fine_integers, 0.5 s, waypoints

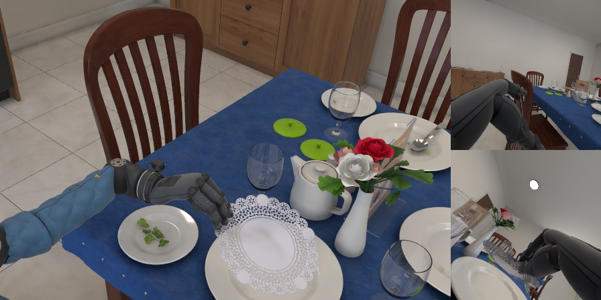R 448 -639 117, 21 -80 -56, 14 -54 83, 0, tips 17 38 125, 24 53 125, 6 50 126, -13 47 121. L 328 49 160, 28 -78 -57, -92 -5 -38, 96, tips 17 13 122, 29 -106 123, 6 -107 125, -18 -107 121. Camera -91 -1030 779, 64 47 -60, 63 -78 6
44846,-63863,11706,21519,2797,1475,0,1677,3843,12481,2402,5332,12525,560,5005,12600,-1260,4738,12080,32827,4866,15991,16545,-18954,12304,9600,1684,1262,12196,2906,-10595,12350,560,-10687,12460,-1799,-10703,12098

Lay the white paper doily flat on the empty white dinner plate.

45672,-66623,6964,21666,2439,1264,45,1771,4866,12193,2316,4821,12405,560,4607,12399,-1266,4823,12048,32844,4908,15998,16539,-18952,12317,9600,1683,1261,12197,2905,-10594,12350,560,-10686,12460,-1800,-10704,12098
